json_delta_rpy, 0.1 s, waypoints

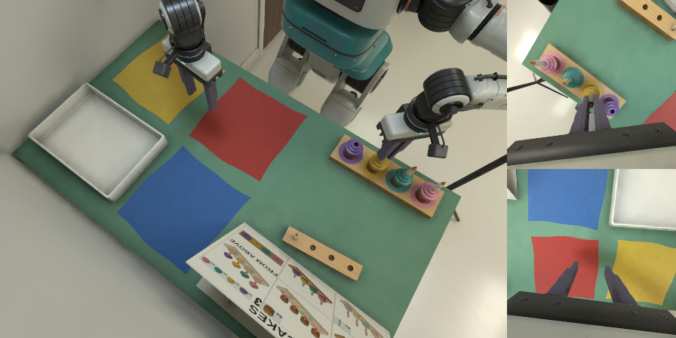R 476 -105 915, 0 0 -100, 0 -100 0, 64. L 292 341 884, 0 0 -100, 77 -64 0, 11. Base. Camera 749 289 1590, -28 -23 -93, -64 77 0

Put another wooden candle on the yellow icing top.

{"right": {"position": {"x": 0.1, "y": -0.3, "z": -0.2}, "rotation": {"roll": 0.4, "pitch": -0.2, "yaw": 0.6}}, "left": {"position": {"x": 0.0, "y": -0.1, "z": -2.8}, "rotation": {"roll": -0.4, "pitch": 0.5, "yaw": -0.1}, "grip": 0.06}, "base": {"forward": 0.4, "left": 0.0, "turn_left": 0.0}}
